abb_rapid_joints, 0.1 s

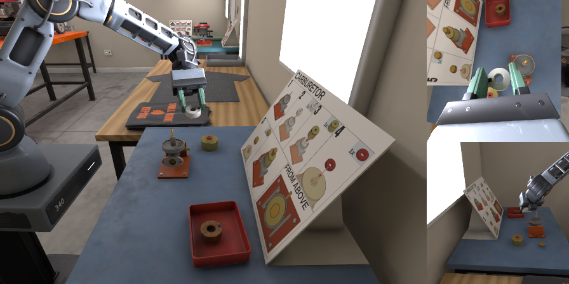R joints -35 30 91 -46 82 -54, 507 151 176, 23 -72 -66, -96 -28 -2, 43. Torso joints 460. Camera 591 -518 427, -3 87 -48, 100 4 0
MoveAbsJ [-35.2,29.7,90.6,-46.4,82.4,-54.3], vmax, fine, tool0;
g_MoveTo 42.8;
Set_torso [460.5];

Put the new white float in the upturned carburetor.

MoveAbsJ [-34.5,30.1,94.8,-46.5,91.8,-44.3], vmax, fine, tool0;
g_MoveTo 38.1;
